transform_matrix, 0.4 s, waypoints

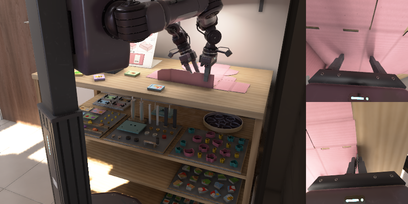R 598 -49 47, -2 7 -100, -90 -45 -2, 9. L 667 102 18, 19 -41 -89, 91 42 0, 80. Base. Camera -398 -963 506, 54 74 -40, 80 -59 0
right matrix: 0.446 -0.895 -0.017 0.598 -0.892 -0.446 0.069 -0.049 -0.069 -0.016 -0.997 0.047; gripper: 0.009
left matrix: -0.377 0.906 0.193 0.667 0.806 0.423 -0.414 0.102 -0.456 -0.001 -0.890 0.018; gripper: 0.080
base: 0.000 0.000 0.000

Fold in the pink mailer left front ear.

right matrix: 0.453 -0.891 -0.040 0.596 -0.889 -0.454 0.061 -0.051 -0.073 0.008 -0.997 0.046; gripper: 0.006
left matrix: -0.407 0.898 0.166 0.639 0.832 0.440 -0.339 0.114 -0.378 0.000 -0.926 0.056; gripper: 0.074
